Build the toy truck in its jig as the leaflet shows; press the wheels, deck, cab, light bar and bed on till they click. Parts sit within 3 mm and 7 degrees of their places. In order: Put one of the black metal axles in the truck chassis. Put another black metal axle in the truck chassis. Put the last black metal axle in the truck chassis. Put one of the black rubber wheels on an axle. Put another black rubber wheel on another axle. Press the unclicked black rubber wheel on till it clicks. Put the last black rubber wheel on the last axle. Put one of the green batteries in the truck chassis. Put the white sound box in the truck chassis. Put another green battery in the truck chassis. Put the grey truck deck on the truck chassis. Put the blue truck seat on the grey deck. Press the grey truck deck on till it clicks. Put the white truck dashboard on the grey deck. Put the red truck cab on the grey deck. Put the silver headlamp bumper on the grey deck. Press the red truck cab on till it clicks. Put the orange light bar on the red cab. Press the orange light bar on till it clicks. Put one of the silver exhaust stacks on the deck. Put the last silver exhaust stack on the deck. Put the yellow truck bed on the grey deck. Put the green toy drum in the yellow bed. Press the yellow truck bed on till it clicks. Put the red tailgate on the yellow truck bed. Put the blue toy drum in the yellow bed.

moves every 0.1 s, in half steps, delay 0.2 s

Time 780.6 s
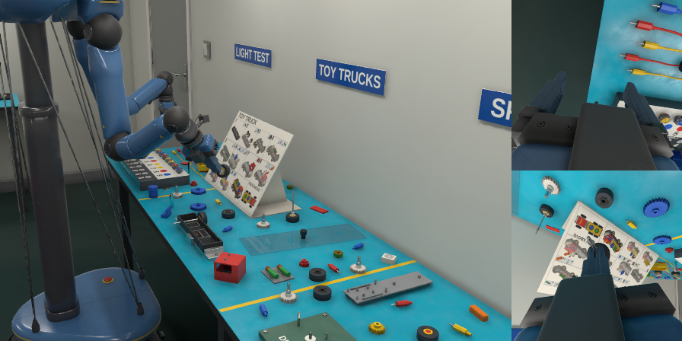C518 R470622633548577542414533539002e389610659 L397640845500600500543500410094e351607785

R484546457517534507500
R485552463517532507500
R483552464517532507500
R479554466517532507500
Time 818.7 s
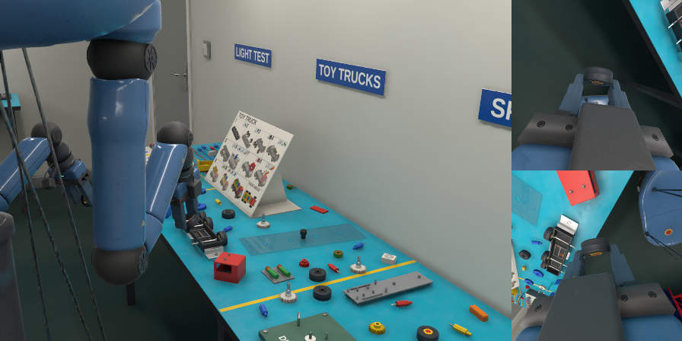C518 R457627545506597524455524414042e437610464 L382634596527591533590488458042e337611507

L581506541516532492500
L583508537516532492500
L585512532517532493500
L587522522515532494500
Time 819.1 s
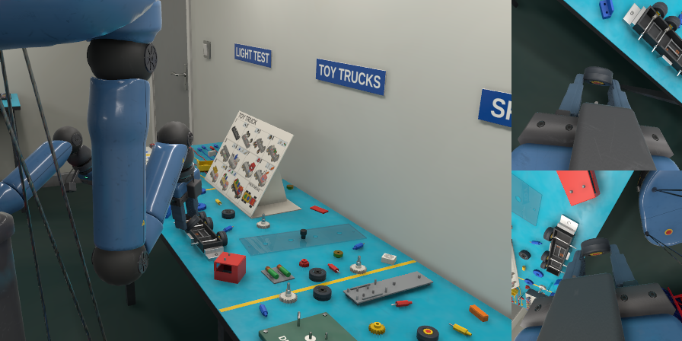C518 R458627545506597524455524414042e437610464 L399636606540585535577490437042e341610516

L585532515512532493500
L584536512512532493500
L581536507514530492500
L569532502512524493500
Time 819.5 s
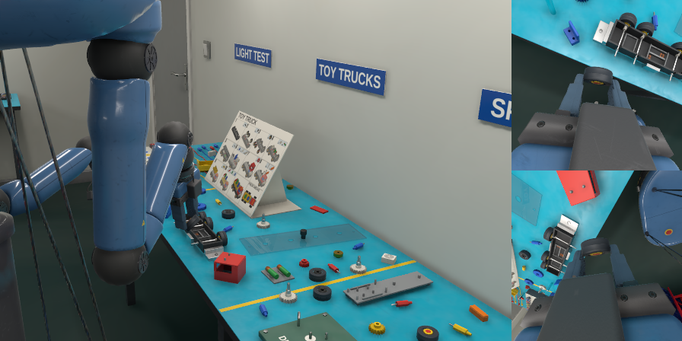C518 R458627545506597524455524414042e437610464 L421643611553579531556495417042e348608525

L554526498509518495500
L529514498505510497500
L509502500
hold
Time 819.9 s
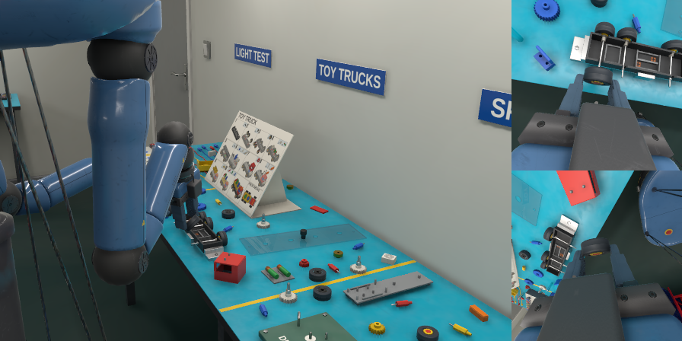C518 R458627545506597524455524414042e437610464 L432649611560575529544499410042e352607528

hold
L497528499502500499500
L497556499502502499500
L500554500
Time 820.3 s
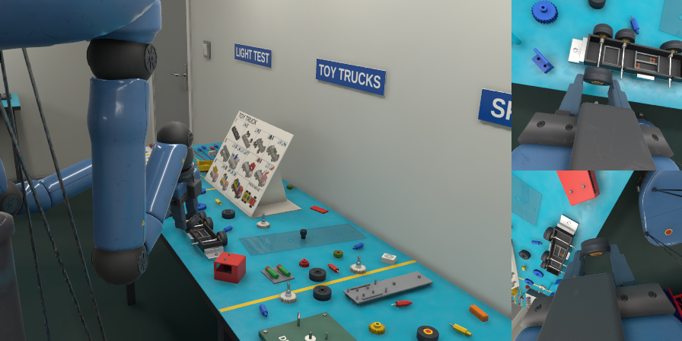C518 R457627545506597524455524414042e437610464 L433649611560574529544500410042e352606528

L505536502
L511518503
L514506504
L514500506
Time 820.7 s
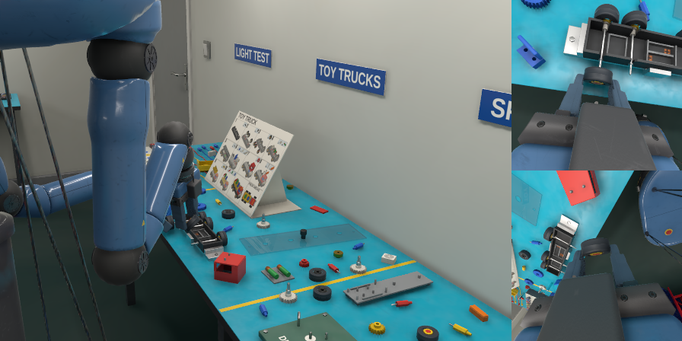C518 R458627545506597524455524414042e437610464 L434660612561574529543500410042e353606529

L515498508
L515498508
L514500506
L509500504
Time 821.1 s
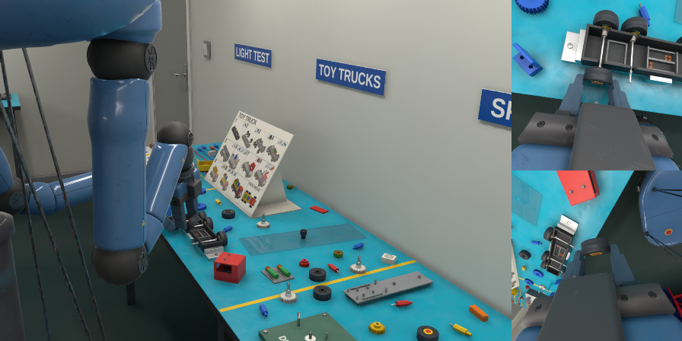C518 R458627545506597524455524414042e437610464 L437660613561574529543500410042e355605532

hold
hold
L506498503
L512500505
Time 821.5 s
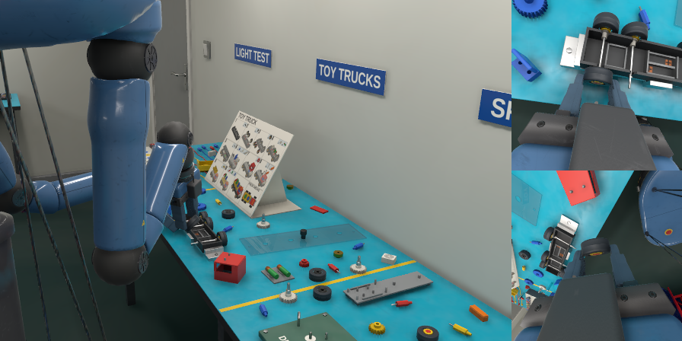C518 R458627545506597524455524414042e437610464 L438660614561574529543500410042e356604533

L517498507
L522498511501500497500
L527498513
L529498516
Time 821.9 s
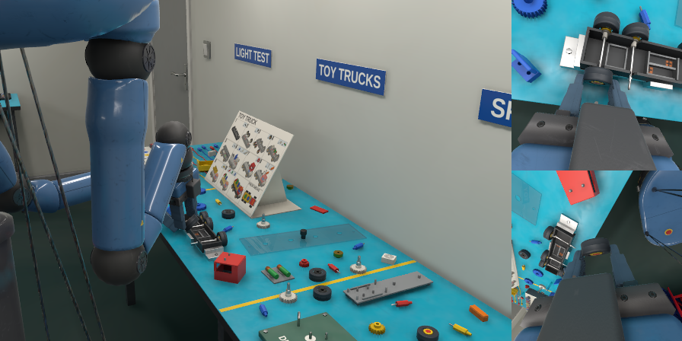C518 R457626545506597524456524414042e437610464 L439660614561574528543500409042e357603534

L531498515
hold
hold
L519498510
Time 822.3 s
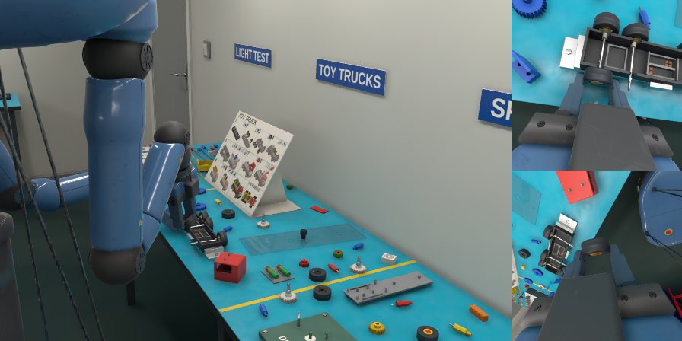C518 R456626544506597524456524414042e437610464 L439660614560575528543500410042e358603535

L509498504
L502498499
L495498496
L489498492
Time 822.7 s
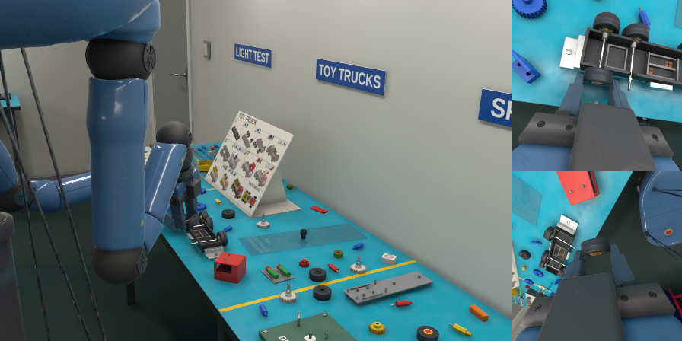C518 R458627545506597524455524414042e437610464 L439660614561574529543500410042e357604534

L481498490
L486498491
hold
hold
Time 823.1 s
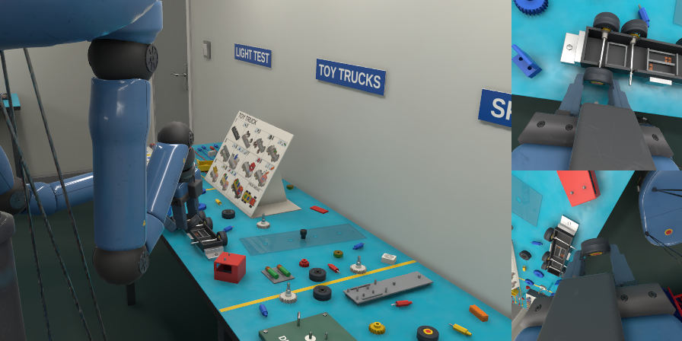C518 R458627545506597524455524414042e437610464 L437660613561573529543500410042e355605531

L503500501
L508500502500502500510
L506498503
L504498503
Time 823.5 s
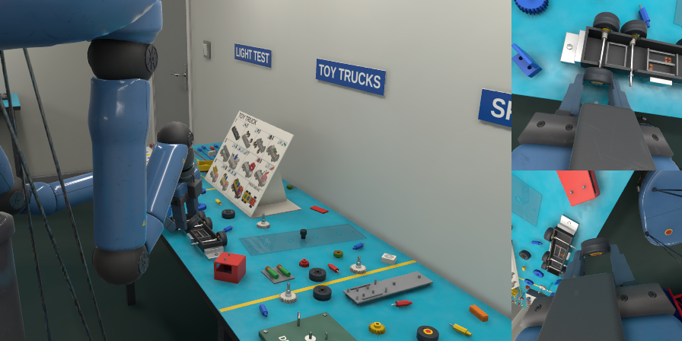C518 R458627545506597524455524414042e437610464 L437660613561574529543500410042e355605531

hold
hold
hold
R500502504499498498500 L496496497
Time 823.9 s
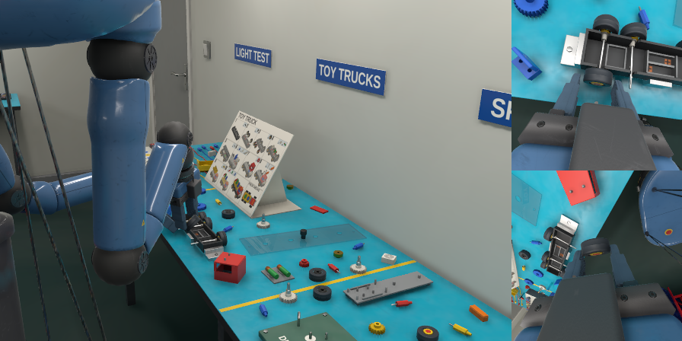C518 R457627545506597524455524414042e437610464 L438660614561573529543500410052e356605532

R502516529497490490500 L482482492
R502532554492480481500 L464468488499500503500
R497538567491474475500 L434474495496500514500
R494534569493474474500 L406486507491498525500
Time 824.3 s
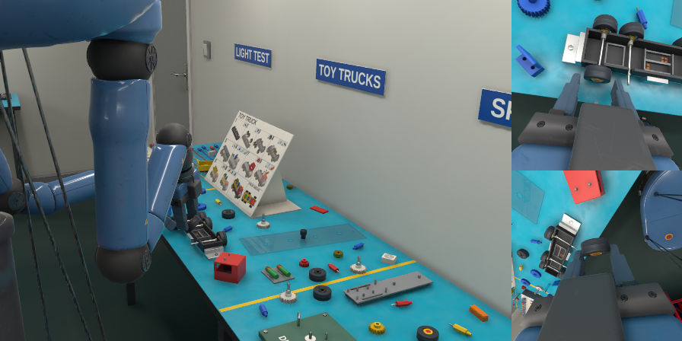C518 R458629549510597522461524411042e438610466 L435657612561574529543500410052e354605531

R488528567493472474500 L391494508487496532500
R483524566493472474500 L383494506486496533500
R478520561493472474500 L380490501486494533500
R475518559494472476500 L382488495483490532500
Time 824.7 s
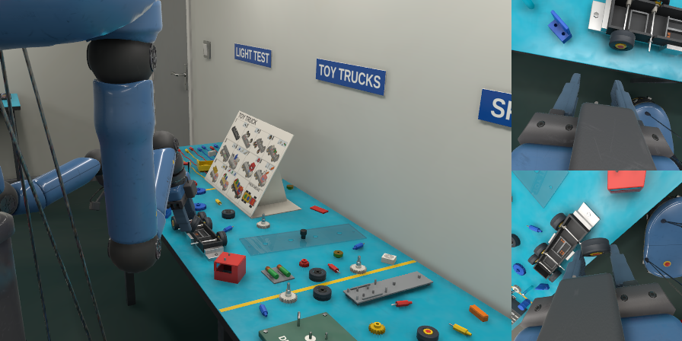C518 R455637566527594519489523403042e440611481 L411654613543587523545502411052e348607529

R470514559494474476500 L383484490482488530500
R465510557494472476500 L382480484482486530500
R461506555496472475500 L386478477479484529500
R460506553496472475500 L390474473478484527500
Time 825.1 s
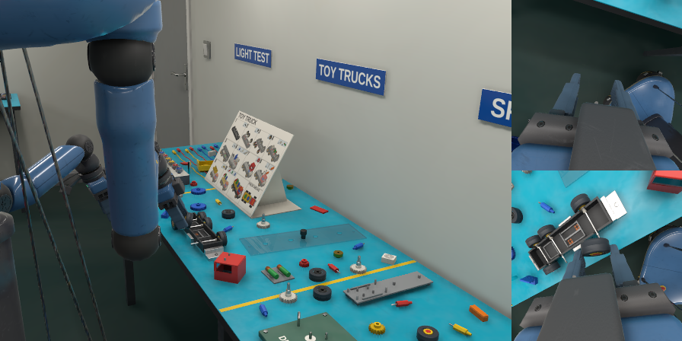C518 R450641578539590521511518402042e439610489 L388651611524596516551502414052e346607529

R463516558495474473500 L400472470482484526500
R470526563494478472500 L418474469484484520500
R478530560492480472500 L451484481489490513500
R483530552494482476500
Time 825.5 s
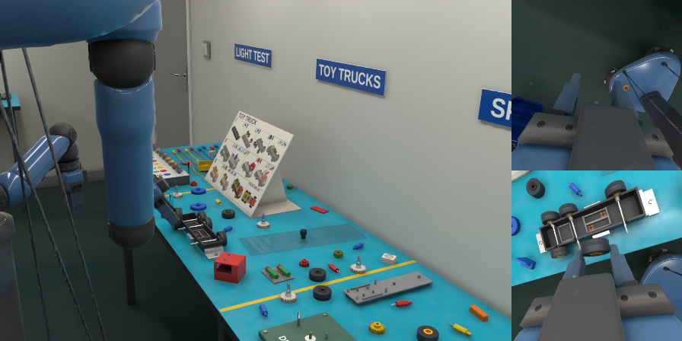C518 R441645593554580526535507407042e433608502 L364644604502600502562500421052e342608529

R489518531497490486500
R498504508
hold
hold
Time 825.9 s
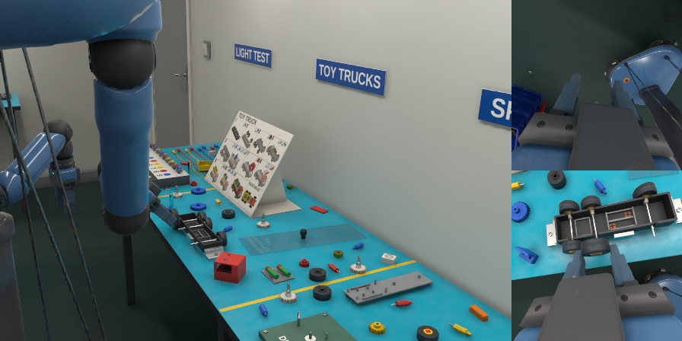C518 R438649600561574529543499410042e430605508 L361644604500600500563500422052e342607529

hold
hold
R497526499
R495548496500498500500
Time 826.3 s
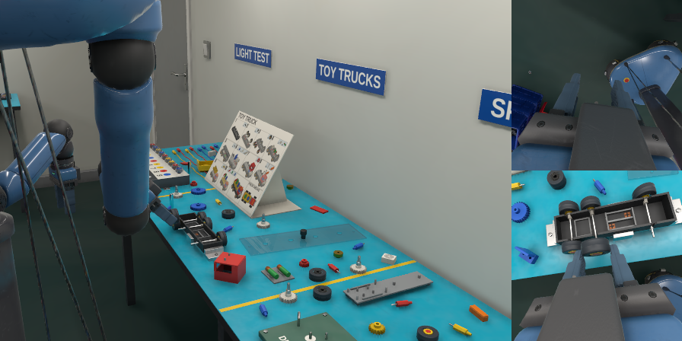C518 R439649600561574529543500410042e430605508 L362644604500600500563500422052e342607529

R498548496502498499500
R501538497
R505524502
R509510504
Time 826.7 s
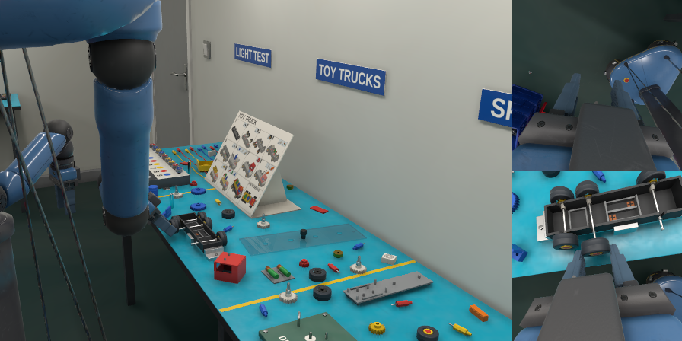C518 R438659599561574529544500410042e430605508 L361644604500600500563500422052e342607529

R510502506
R513500507
hold
hold
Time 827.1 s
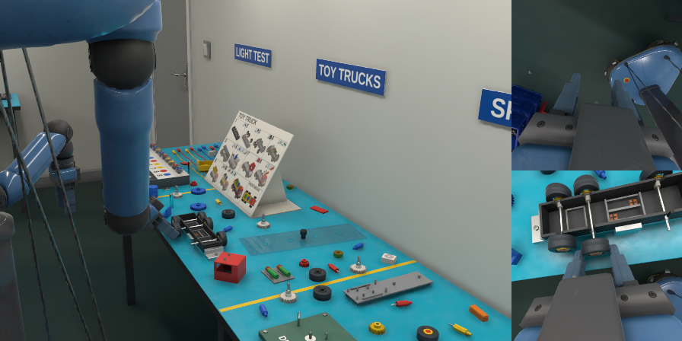C518 R440660601561574530544500410042e430605508 L361644604500600500563500422052e342607529

hold
R500500500500500500510
hold
hold
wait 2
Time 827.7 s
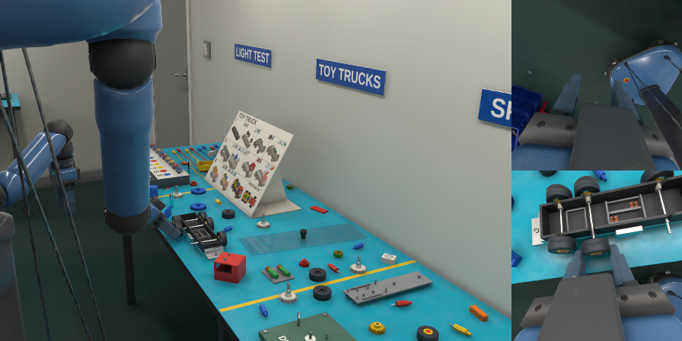C518 R441660601561574530544500410042e430605508 L361644604500600500563500422052e342607529

hold
R496498497
R487498493
R482500492
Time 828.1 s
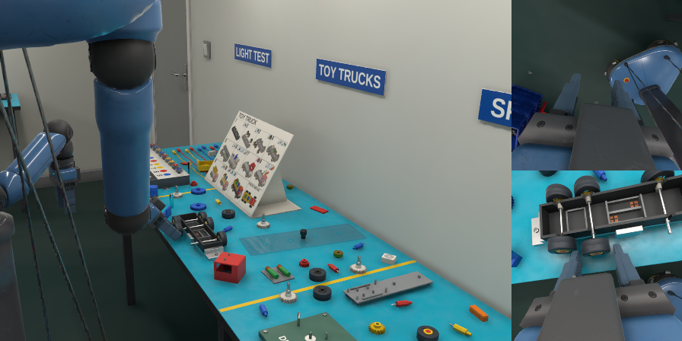C518 R441660601561574530544500410052e430605508 L361644604500600500563500422052e342607529

R479500491
R483500493
hold
hold
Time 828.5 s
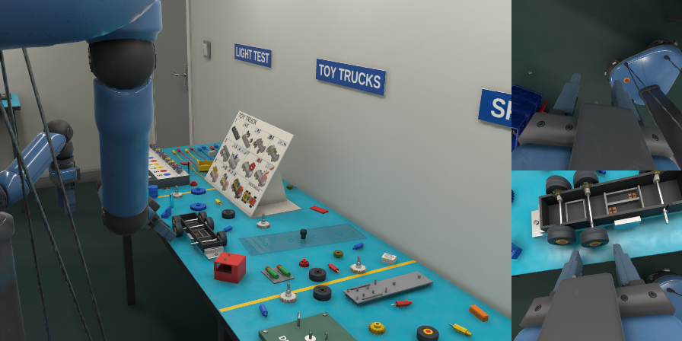C518 R437660599561574530544500410052e429605508 L361644604500600500563500422052e342607529

R500498500500500500461
hold
hold
hold
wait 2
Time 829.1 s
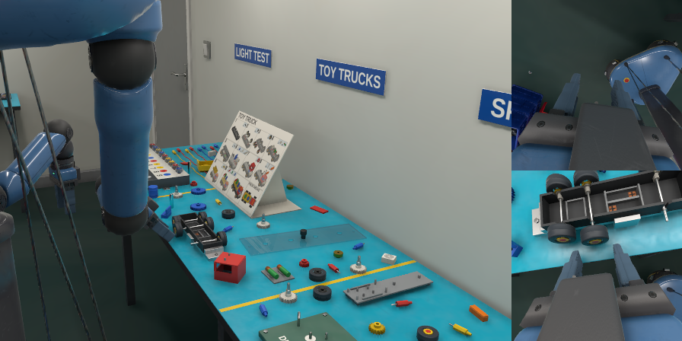C518 R436660599561574530544500410050e429605508 L362644604500600500563500422052e342607529

hold
hold
R502500499
R505500502
R512500505
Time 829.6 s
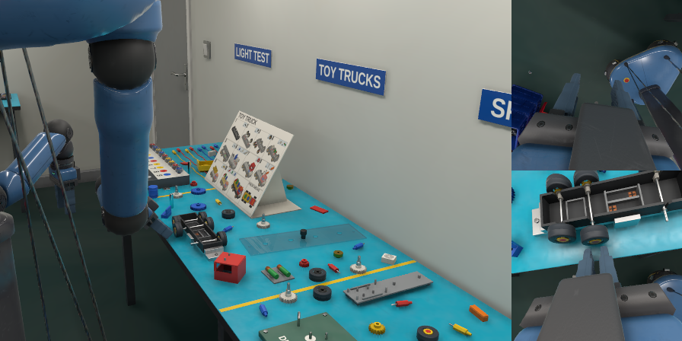C518 R436660599561574530544500410013e429605508 L361644604500600500563500422052e342607529

R513500507
R513502507
R513500507
R514500506
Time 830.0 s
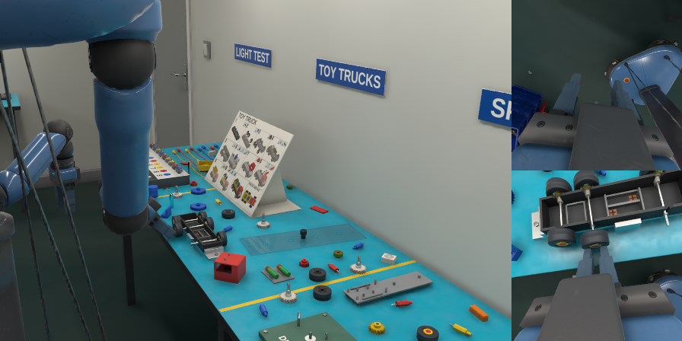C518 R438660600561574530544500410013e430605508 L361644604500600500563500422052e342607529

R514500506
R512500505
R508500502
hold
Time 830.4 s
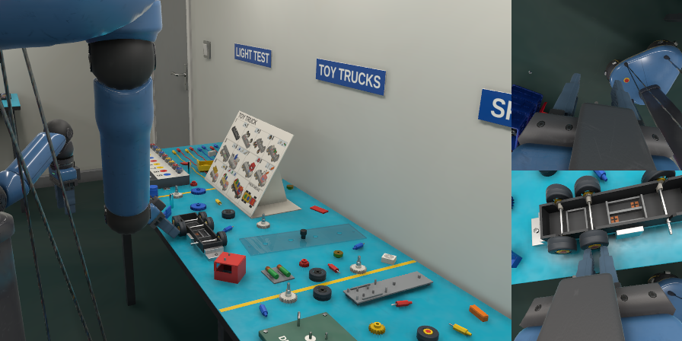C518 R441661601561574529544500410013e430605509 L361644604500600500563500422052e342607529

R506500503
hold
hold
R512500505
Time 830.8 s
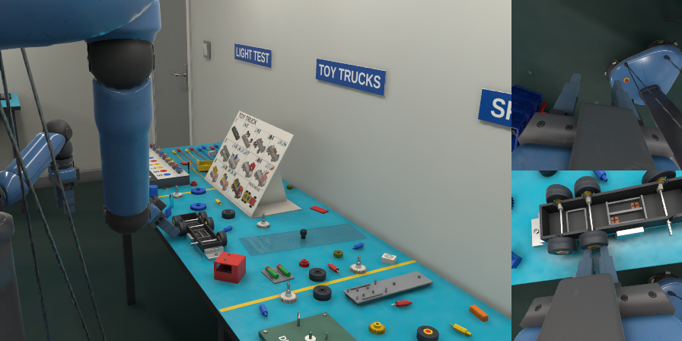C518 R441660601560574529544500410013e430605509 L361644604500600500563500422052e342607529

R518500508
R524500510
R527502513
R533502514
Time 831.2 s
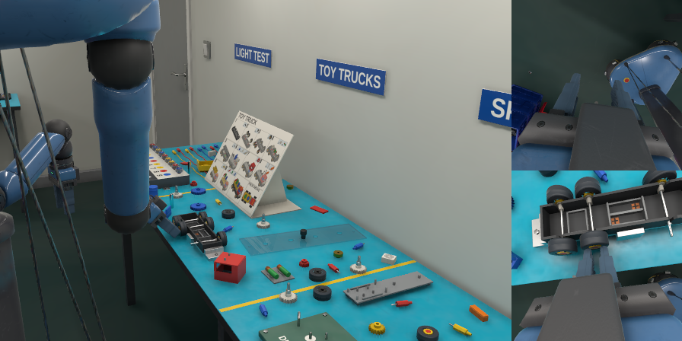C518 R441660602560574529544500410013e431605509 L361644603500600500563500422052e342607529

R536502517
hold
hold
R537502514
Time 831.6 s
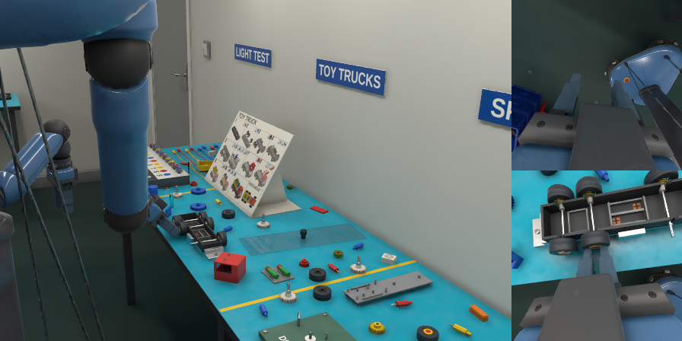C518 R441660602559575529544500410013e431605510 L360644603500600500563500422052e342607529

hold
R534504513
R514504506
R493498495
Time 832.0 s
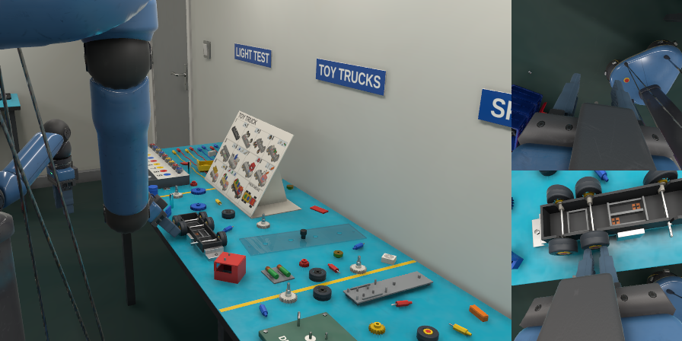C518 R442660602559575529544500410013e431605510 L360644603500600500563500422052e342607529

R475470486
R467438481500498496500
R494420485494496492500
R534424495485494490540
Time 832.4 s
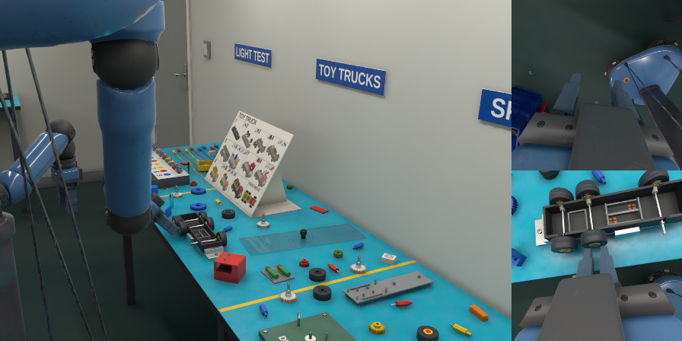C518 R439656600561574529543500410013e430605508 L363644604500600500562500422052e343607530

R574452503476494490540
R605482505471492488540
R616496501467490488540
R614494496467490488540
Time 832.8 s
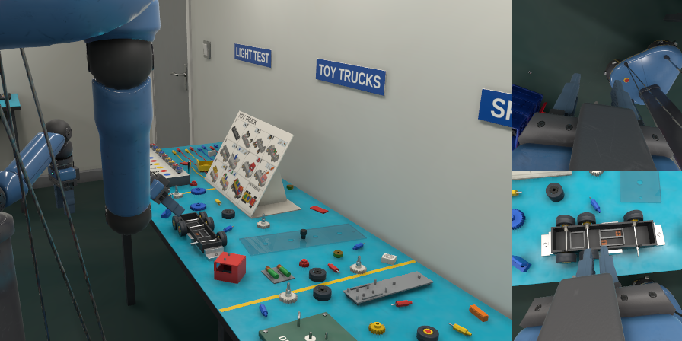C518 R449642599565573523548485413019e431605509 L361644604500600500563500422052e342607529

R610492489468492490526
R609492483467492493500
R609492478465490494500
R608492474466490496500
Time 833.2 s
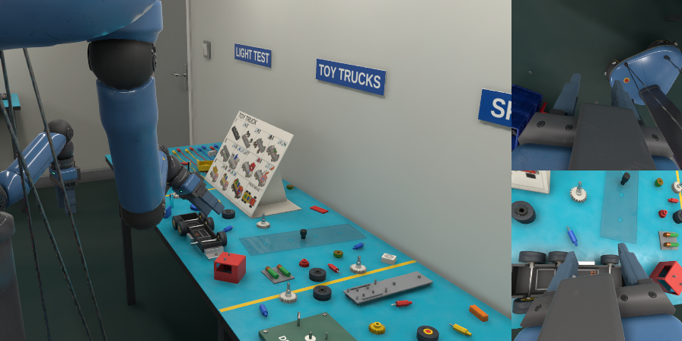C518 R474641598569572509551460424066e438604513 L362644604500600500563500422052e342607529

R607492467467492497500
R605494462466492500500
R602492457467492502500
R601490451468492504500
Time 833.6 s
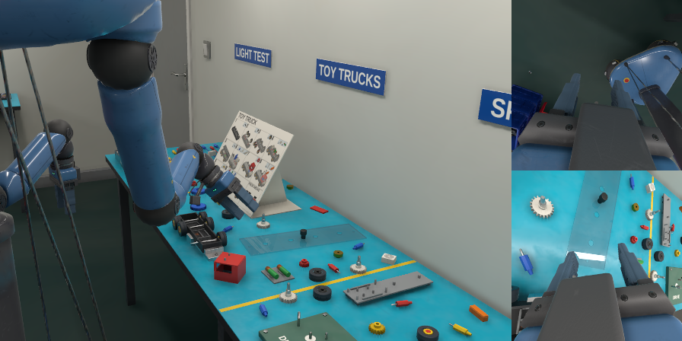C518 R498640591570571494555441441066e445603515 L362644604500600500563500422052e342607529

R598492445466492505500
R594494443467492506500
R592494439468492508500
R590496436468490508500
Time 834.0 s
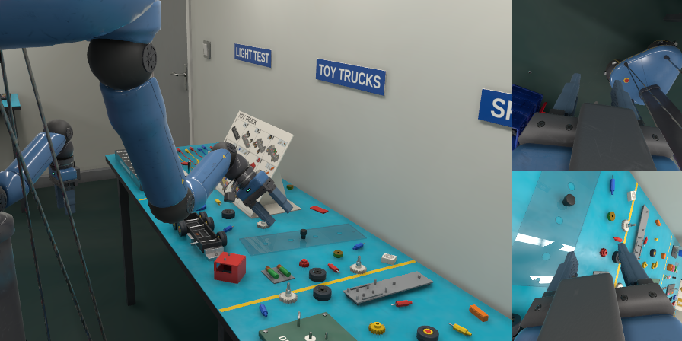C518 R521639580568570480561430462066e453602516 L361644604500600500563500422052e342607529

R588500430467488511500
R583504426467486511500
R579506424466486513500
R577506420467486515500
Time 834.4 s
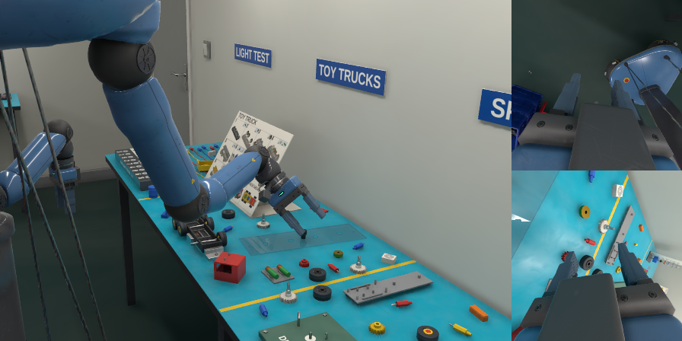C518 R541638565565569469569429485066e461601515 L362644604500600500563500422052e342607529

R574504417469486514500
R569506413468486517500
R565506409469486519500
R559508407470488521500
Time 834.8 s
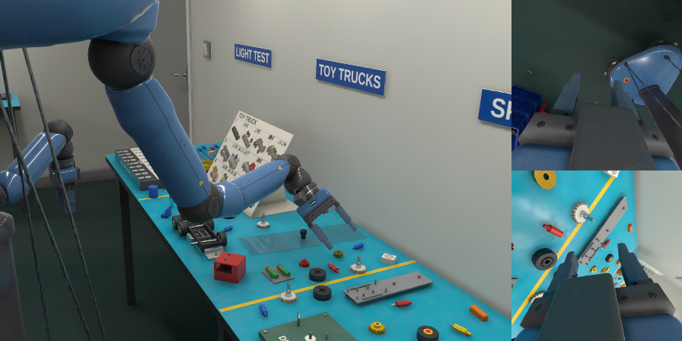C518 R558640547561567458577437510066e469600512 L362644604500600500563500422052e342607529

R555508404472488520500
R552506402473486521500
R548506399474486523500
R543506398474488523500
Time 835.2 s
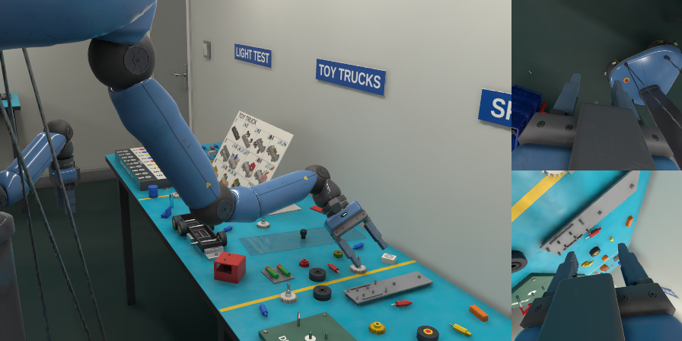C518 R571642526555566449584454530066e476599507 L362644604500600500563500422052e342607529

R537506396475488525500
R534506393476488527500
R535510395479486525500
R537514399483486523500
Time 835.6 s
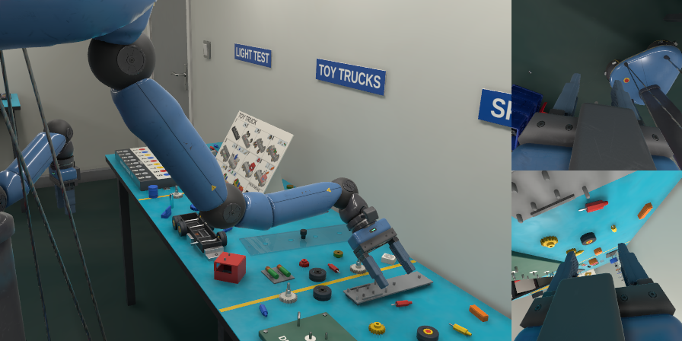C518 R582644500546565440586482547066e483597500 L362644604500600500563500422052e342607529

R540518413490486519500
R538520432496486514500
R525512462498490508500
R508502489
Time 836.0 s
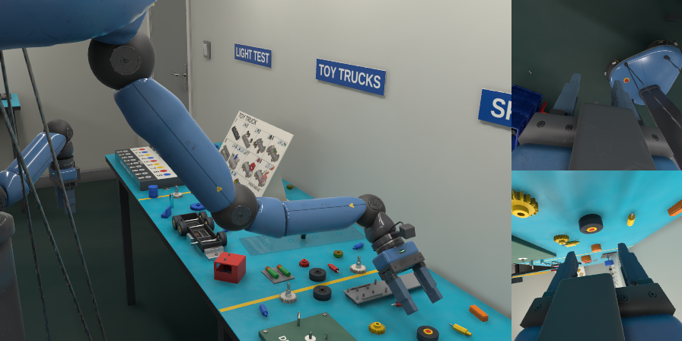C518 R589647482543566439583498556066e488596494 L362644604500600500563500422052e342607529

hold
hold
hold
hold
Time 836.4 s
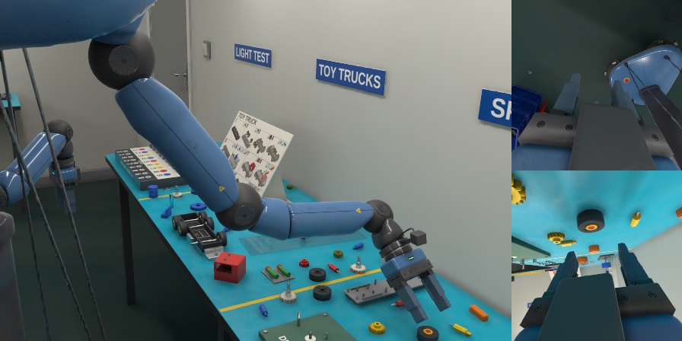C518 R591648479543567439581501559066e490595493 L361644604500600500563500422052e342607529

R499526498502500499490
R498550496
R498548496
R502532499
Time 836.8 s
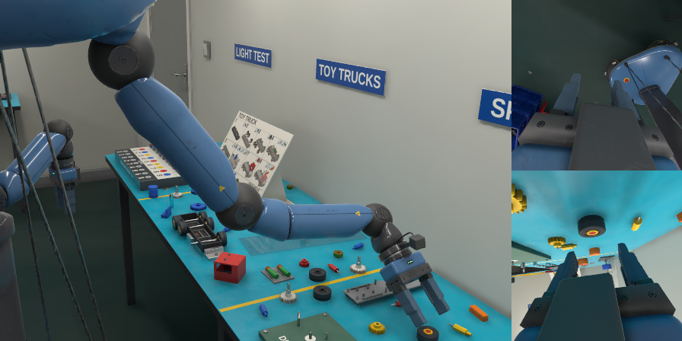C518 R591652479543567440581500558066e490595493 L362644604500600500563500422052e342607529

R501518502
R500508500
hold
hold
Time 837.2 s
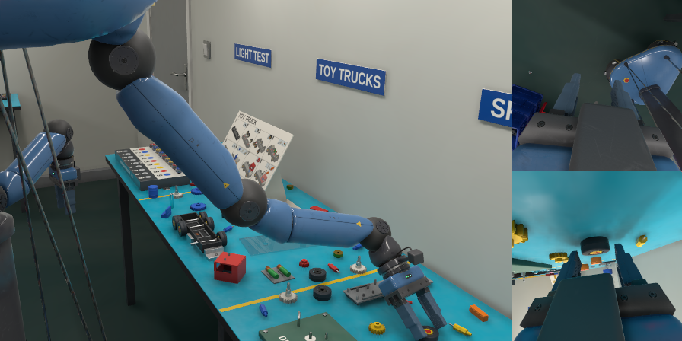C518 R591659478543567440581500558056e493593493 L362644604500600500563500422052e342607529

R498500501500500500460
R498500501500500500460
R500500500500500500460
hold
hold
